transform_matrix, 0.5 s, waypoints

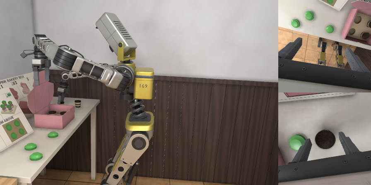R 577 -349 60, 20 1 -98, 3 -100 0, 70. L 466 189 336, 0 0 -100, 0 -100 0, 110. Base. Camera -85 1388 602, 3 -97 -24, -100 -4 4
right matrix: 0.979 0.028 0.204 0.577 0.027 -1.000 0.005 -0.349 0.204 0.001 -0.979 0.060; gripper: 0.070
left matrix: 1.000 0.002 0.001 0.466 0.002 -1.000 0.000 0.189 0.001 0.000 -1.000 0.336; gripper: 0.110
base: 0.000 0.000 0.000

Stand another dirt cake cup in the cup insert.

right matrix: 0.978 0.027 0.206 0.578 0.027 -1.000 0.004 -0.349 0.206 0.001 -0.979 0.046
